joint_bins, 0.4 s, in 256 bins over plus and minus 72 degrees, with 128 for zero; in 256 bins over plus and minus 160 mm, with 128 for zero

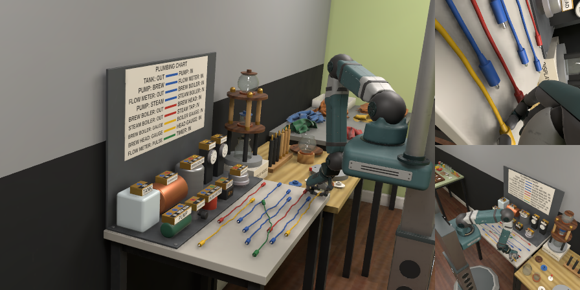R joints 48 69 126 -57 -52, 323 -315 1, -17 -52 -84, 98 -14 -12, 2, tips 18 34 106, 18 59 107, 6 44 66. Torso joints 779. Base. Camera -194 1718 777, 43 -86 -27, -89 -46 6

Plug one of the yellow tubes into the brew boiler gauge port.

128 117 137 128 138 1 129 135 124 129 122 124 128 129 126 128 128 128 128
